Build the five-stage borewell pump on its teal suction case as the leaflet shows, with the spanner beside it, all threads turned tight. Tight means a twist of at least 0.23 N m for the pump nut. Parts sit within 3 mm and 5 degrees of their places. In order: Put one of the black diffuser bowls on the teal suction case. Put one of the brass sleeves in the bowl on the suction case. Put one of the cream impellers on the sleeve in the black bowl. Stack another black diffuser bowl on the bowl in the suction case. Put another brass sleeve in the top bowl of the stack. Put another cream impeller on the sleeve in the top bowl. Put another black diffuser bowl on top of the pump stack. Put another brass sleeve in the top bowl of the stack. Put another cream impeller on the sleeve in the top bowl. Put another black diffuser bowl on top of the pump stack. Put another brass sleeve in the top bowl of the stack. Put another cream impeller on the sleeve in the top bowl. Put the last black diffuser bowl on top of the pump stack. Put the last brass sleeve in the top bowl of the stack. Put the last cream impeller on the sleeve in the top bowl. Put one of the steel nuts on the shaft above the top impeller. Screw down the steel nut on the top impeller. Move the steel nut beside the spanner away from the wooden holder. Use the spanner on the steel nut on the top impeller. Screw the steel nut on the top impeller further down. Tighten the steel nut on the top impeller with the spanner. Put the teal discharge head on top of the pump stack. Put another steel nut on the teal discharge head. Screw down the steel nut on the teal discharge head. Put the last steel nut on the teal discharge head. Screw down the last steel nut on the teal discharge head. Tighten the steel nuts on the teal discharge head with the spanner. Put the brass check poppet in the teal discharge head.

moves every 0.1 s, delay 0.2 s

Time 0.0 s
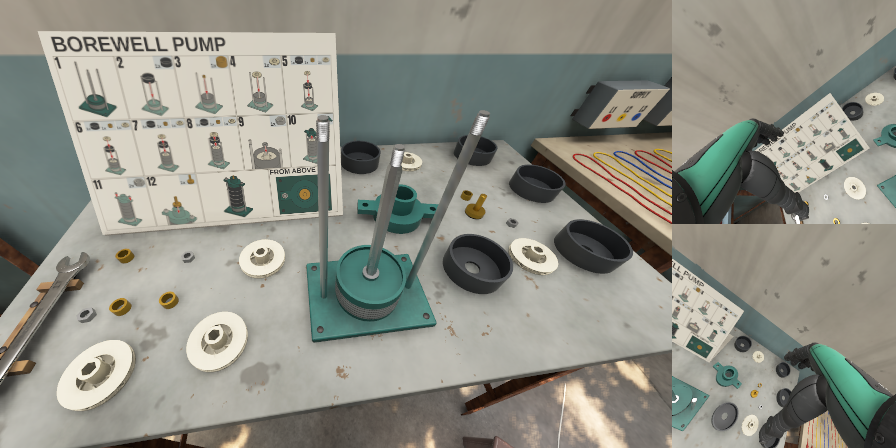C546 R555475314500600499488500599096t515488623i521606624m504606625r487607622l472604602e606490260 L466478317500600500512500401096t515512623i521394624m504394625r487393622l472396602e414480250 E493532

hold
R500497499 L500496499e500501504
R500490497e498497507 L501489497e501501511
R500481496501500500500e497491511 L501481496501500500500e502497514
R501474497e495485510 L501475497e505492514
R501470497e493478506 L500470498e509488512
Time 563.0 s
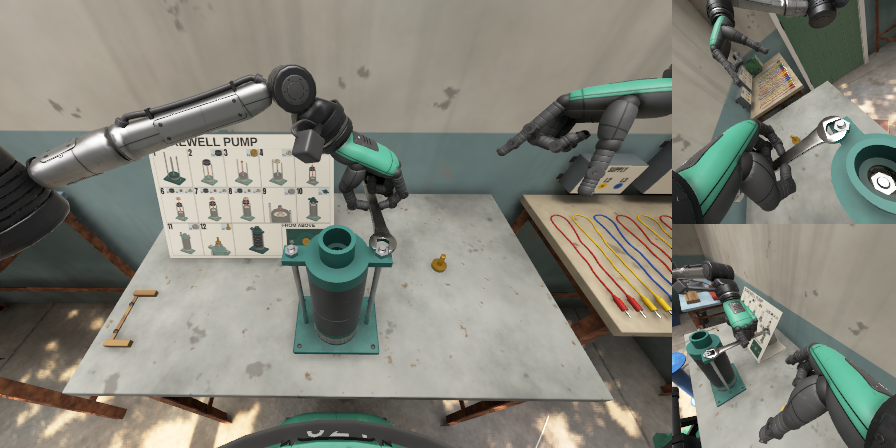C547 R574553326455584469442500582070t515488623i516601625m507544574r490541566l479539560e620563255 L518576328507600495400507495005t518467606i519440608m506455563r489457556l478458551e416543295 E500545

L503499497500503500500
hold
hold
hold
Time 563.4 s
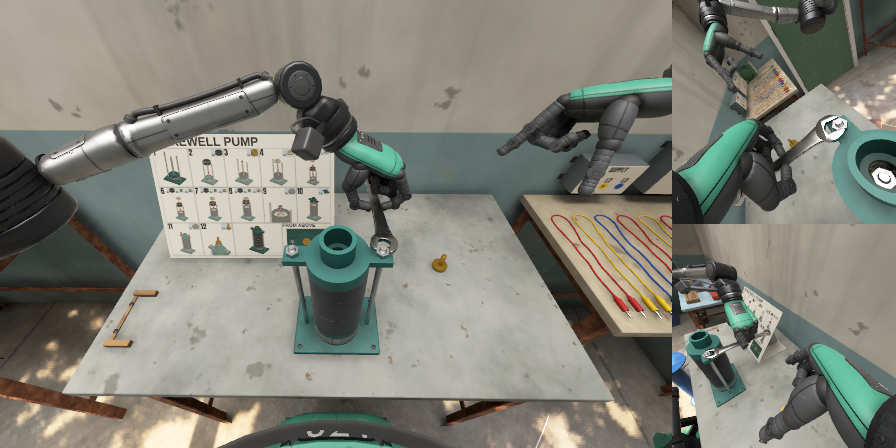C547 R574553325455584469442500582070t515488623i516601625m507544574r490541566l479539560e620563254 L519576327507600495400507500005t518468607i518441608m506455563r489457556l478458551e417542296 E500545

L502499498
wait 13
L504499498500502500500
L505499498500503500500
L505499498500503500500
hold
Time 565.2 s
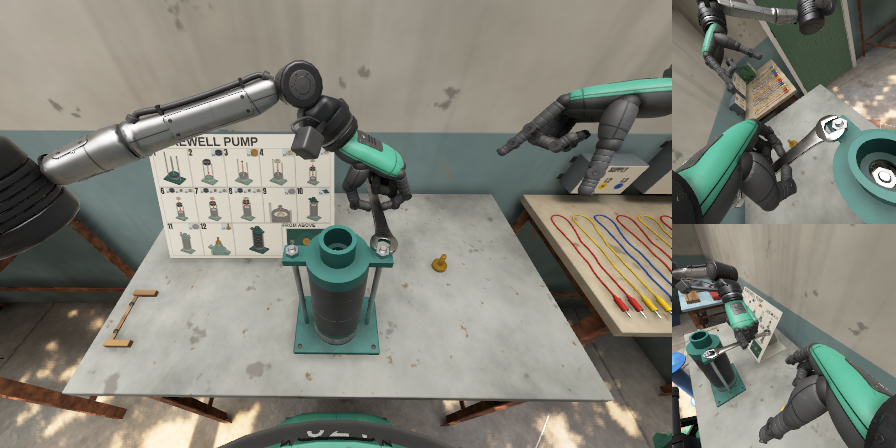C547 R574553325455584469442500582070t515488623i516601625m507544574r490541566l479539560e620563255 L519576327507600495400507502006t518469607i518441608m506455563r489457556l478458551e418542296 E500545

Lt501491495i501505497
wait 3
L502499498500497500500
L500499498500495500500
L498499498500494500500
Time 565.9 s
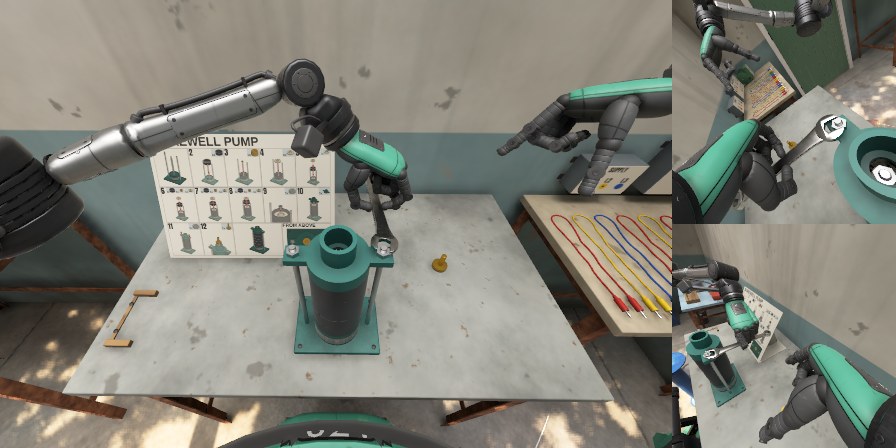C547 R574553325456584469442500582070t515488623i516601625m507544574r490541566l479539560e620563255 L519576327507600494400507503006t519469608i519442607m506455563r489457556l478458551e419543296 E500545

L496499498500493500500
L495499498500493501500
L496499499500494501500
L497499501
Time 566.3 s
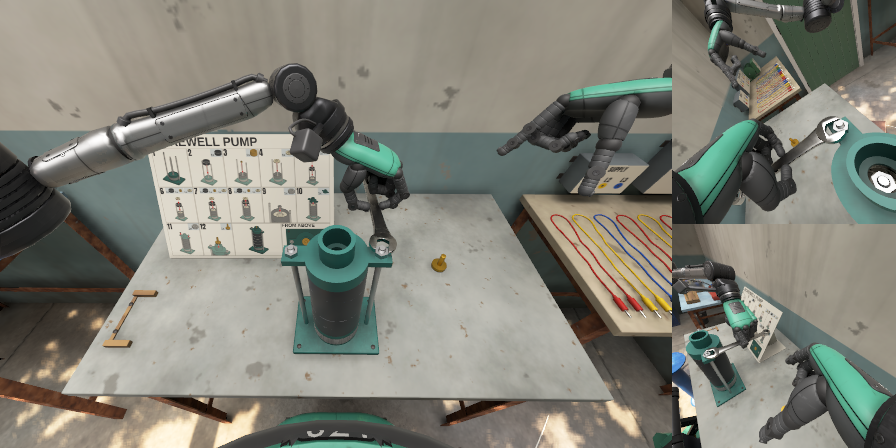C547 R574553325455584469442500582070t515488623i516601625m507544574r490541566l479539560e620563255 L517576327508600495401508493005t518468607i519441608m506455563r489457556l478458551e415542295 E500545

L499499504
L500498506
L501498506
L501499505
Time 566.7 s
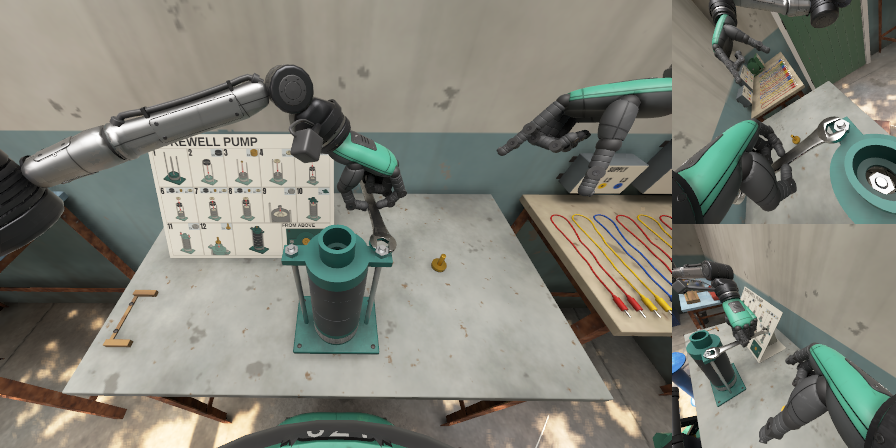C547 R574553326455584469442500582070t515488623i516601625m507544574r490541566l479539560e620563255 L517575328508600495401507491005t518468607i519440608m506455563r489457556l478458551e415542295 E500545

hold
hold
hold
hold
